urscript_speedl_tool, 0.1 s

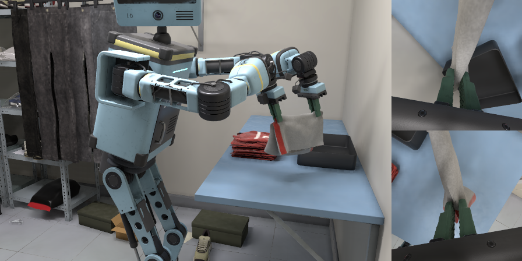R 302 287 1304, 34 94 8, 44 -8 -90, 9. L 473 285 1394, 31 95 7, -44 8 90, 10. Base. Camera 1361, 0 25 97, 100 0 0

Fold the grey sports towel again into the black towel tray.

speedl(in_tool([0.057, 0.045, 0.009, 0.07, 0.07, -0.49]), a=5) # right
rq_move(245) # right
speedl(in_tool([-0.061, 0.052, -0.002, -0.07, -0.04, -0.51]), a=5) # left
rq_move(240) # left
set_base([0.000, 0.000, 0.00])
